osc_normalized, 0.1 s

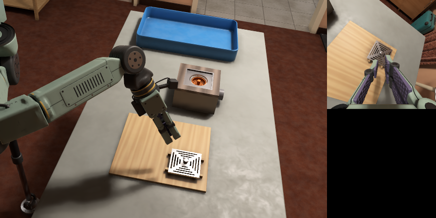R 744 -61 127, 53 -6 -84, 42 -85 33, 17. Base. Camera 770 -752 834, -6 74 -67, 98 17 10

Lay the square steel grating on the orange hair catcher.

[0.044, -0.004, -0.042, 0.010, 0.103, 0.000, 0.53, 0.000, 0.000, 0.000]
